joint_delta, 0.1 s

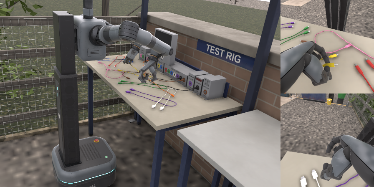R joints 68 110 -88 120 -85 103 44, 279 -439 991, 4 -47 -88, -97 18 -14, 18, tips 17 22 108, 26 70 109, 6 44 75, -13 40 67. L joints 61 58 -74 83 -74 95 95, 429 203 901, -18 43 -88, 64 73 23, 0, tips 17 -33 108, 25 -55 109, 6 -45 64, -14 -42 57. Torso joints 676. Base. Camera -474 -1673 1568, 45 79 -41, 88 -47 7

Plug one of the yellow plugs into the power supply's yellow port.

R500500500500500500500501t500500501i500500500m500500500r500500500 L543466488471479567406501t501495498i500505497m500500500r500500499 B500500500
